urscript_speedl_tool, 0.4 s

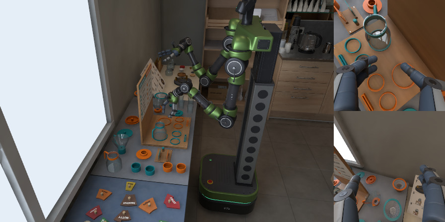R -38 678 1915, -91 34 -25, -27 0 96, 126, tips 0 -75 146, 12 74 147, -12 74 147. L -6 939 1505, -36 87 -33, -67 1 74, 51, tips 0 34 145, 12 -34 146, -12 -34 146. Base. Camera 1075, 0 52 85, 100 1 0

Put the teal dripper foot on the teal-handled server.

speedl(in_tool([0.000, 0.000, 0.000, 0.00, 0.00, 0.00]), a=5) # right
rq_move(0) # right
set_thumb([0.000, 0.000, 0.000]) # right
set_index([0.000, 0.000, 0.000]) # right
set_middle([0.000, 0.000, 0.000]) # right
speedl(in_tool([-0.198, 0.103, -0.028, -0.16, -0.45, 0.38]), a=5) # left
rq_move(142) # left
set_thumb([0.000, 0.015, 0.002]) # left
set_index([0.000, -0.011, 0.002]) # left
set_middle([0.000, -0.011, 0.002]) # left
set_base([0.000, 0.000, 0.000])
